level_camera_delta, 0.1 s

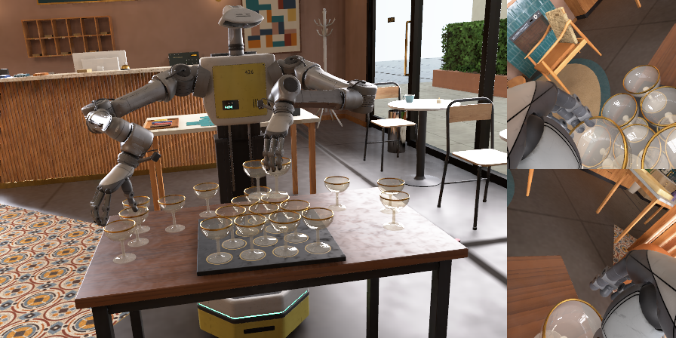R -422 465 1227, 0 100 0, -65 0 -76, 103, tips 9 -9 133, 25 110 136, 6 111 135, -11 111 131. L 45 353 1309, 0 100 0, 31 0 95, 81, tips 11 -4 134, 25 -100 136, 7 -102 135, -11 -98 131. Base. Camera 609, -2 27 96, 100 6 0

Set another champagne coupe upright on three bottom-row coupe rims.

R500518500500500500501t500500501i500500500m500500500r500500500 L501512499500500500485t498476499i499513501m501508500r500504500 B500500500
